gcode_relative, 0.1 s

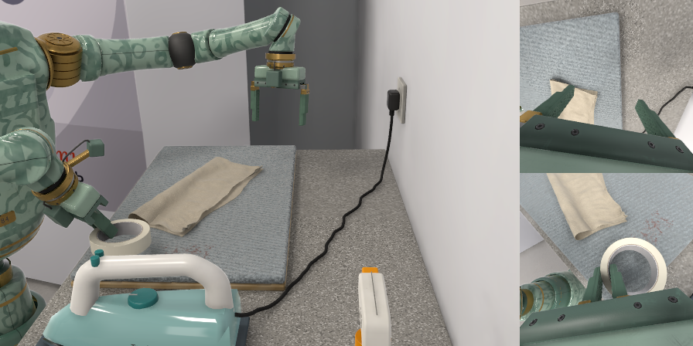R 463 31 76, 0 57 -82, 100 -1 0, 15. L 444 564 140, 3 -13 -99, 97 24 0, 110. Camera 1250 -504 527, -59 72 -37, 78 62 -4

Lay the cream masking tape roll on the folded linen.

T1 G91 G1 X0.4 Y0.1 Z0.4 A0.0 B0.0 C0.0 S10.3
